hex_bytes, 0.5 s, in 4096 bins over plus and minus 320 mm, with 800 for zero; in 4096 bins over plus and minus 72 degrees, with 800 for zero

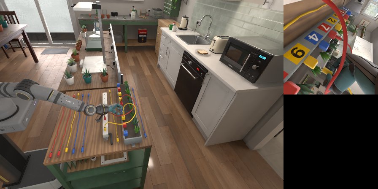R -74 666 635, 92 34 -19, 22 -3 98, 2, tips 15 28 90, 15 47 91, 6 38 52. Base. Camera 1595, 4 63 78, 100 -6 0

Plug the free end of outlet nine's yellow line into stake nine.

8477F78137FF7C87FBFFF800800800800800800800800800800800800
